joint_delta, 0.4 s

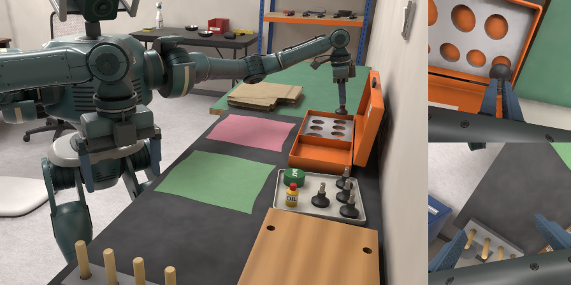R joints 109 24 -92 87 -73 96 -116, 474 -78 161, 0 0 -100, 0 100 0, 110. L joints 140 105 -104 64 63 -104 -6, 223 770 100, 15 12 -98, -64 77 0, 10. Torso joints 261. Base. Camera 1051 -230 494, -78 46 -42, 50 86 1

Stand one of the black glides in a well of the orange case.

L493509488507506519505498 B500500500
